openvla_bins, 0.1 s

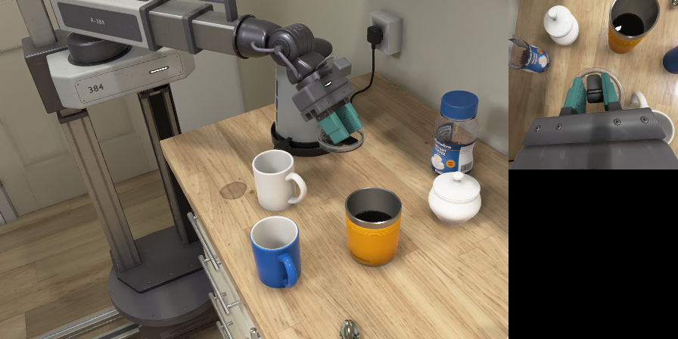R 166 -71 952, 54 84 2, -73 48 -49, 27. Camera 1595, -12 -79 -60

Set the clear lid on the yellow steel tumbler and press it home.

129 131 124 129 132 131 63
